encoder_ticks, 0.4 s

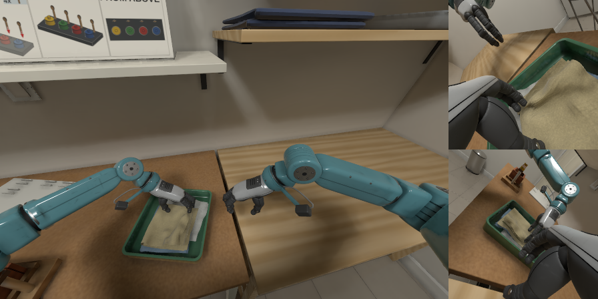R joints 61 54 -56 129 76 -63 -6, 410 -121 118, 2 5 -100, 32 94 5, 50, tips 15 14 124, 21 80 126, 4 79 125. L joints 76 32 -78 82 104 -63 -63, 506 83 32, -1 -4 -100, 19 98 -4, 62, tips 15 -8 125, 21 -86 126, 4 -86 125. Torso joints 229. Base. Head -12 38. Camera 185 -18 535, 77 -16 -62, -21 -98 0
2741,2666,1410,3515,2910,1327,1980,50,15,14,124,21,80,126,4,79,125,2914,2417,1159,2979,3228,1331,1336,62,15,-8,125,21,-86,126,4,-86,125,229,0,0,2048,1912,2481

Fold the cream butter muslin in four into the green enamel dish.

2741,2666,1410,3515,2910,1327,1980,50,15,14,124,21,79,126,4,80,125,2912,2416,1159,2977,3228,1331,1334,63,15,-8,125,21,-85,125,4,-86,125,229,0,0,2048,1910,2481
